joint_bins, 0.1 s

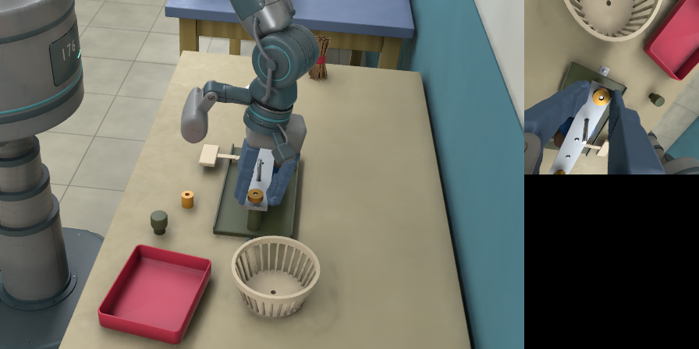R joints 28 62 78 -10 48 -123, 561 -317 83, -18 -5 -98, -96 -21 19, 35. Torso joints 256. Camera 656 -1173 771, -7 80 -60, 99 12 5

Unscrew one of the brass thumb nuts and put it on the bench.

130 129 125 139 132 163 101 128
